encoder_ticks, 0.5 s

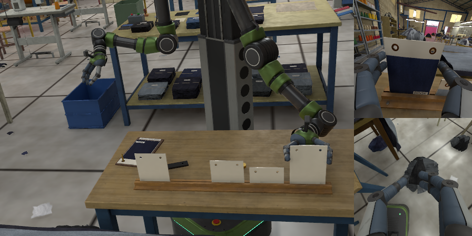R joints 44 -9 115 58 -107 43, 453 -355 1033, 67 6 -74, 9 -100 0, 24, tips 0 -21 145, 12 20 147, -12 20 147. L joints 90 22 36 90 -91 -32, 296 757 975, 77 64 0, 64 -77 0, 105, tips 0 61 145, 12 -62 147, -12 -61 146. Torso joints 779. Base. Camera 1219 1368 1670, -53 -73 -44, -77 63 -12
2545,1943,3351,2707,831,2534,24,0,-21,145,12,20,147,-12,20,147,3076,2300,2458,3067,1018,1688,105,0,61,145,12,-62,147,-12,-61,146,779,0,0,2048

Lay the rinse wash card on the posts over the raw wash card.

2545,1943,3350,2707,831,2534,24,0,-21,145,12,20,147,-12,20,147,3087,2172,2779,3012,1012,1913,101,0,59,146,12,-60,147,-12,-59,147,779,0,0,2048
